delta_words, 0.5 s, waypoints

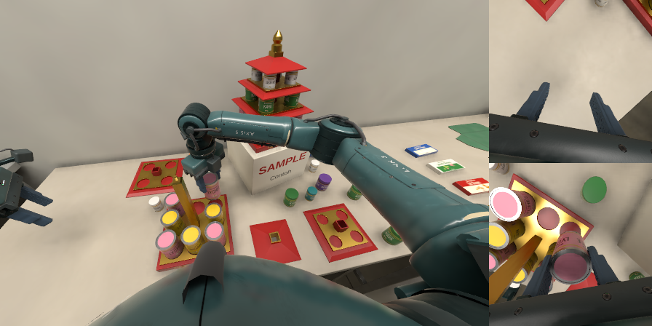R -105 389 320, 0 100 0, 56 0 83, 52. L -516 379 217, 13 98 11, 64 0 -77, 63. Base. Head -10 44. Camera 1291, 0 69 72, 100 0 0

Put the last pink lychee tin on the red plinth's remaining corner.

R left 2 down 66 tipleft 1 close 11 L up 1 B499500500
